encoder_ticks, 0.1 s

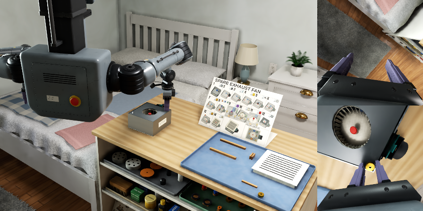R joints 100 31 -129 73 -59 17 -147, 585 -296 112, 1 0 -100, 98 20 1, 32. L joints 101 83 -108 128 -84 -3 -46, 331 401 181, 1 0 -100, 0 -100 0, 94. Torso joints 492. Base. Camera -1196 -618 1004, 88 18 -44, 21 -98 2
3180,2397,578,2882,1381,2243,376,32,3202,2995,821,3503,1095,2011,1526,94,492,0,0,2048

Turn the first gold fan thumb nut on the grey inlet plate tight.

3180,2397,578,2881,1381,2243,377,0,3202,2995,821,3503,1095,2011,1526,94,492,0,0,2048
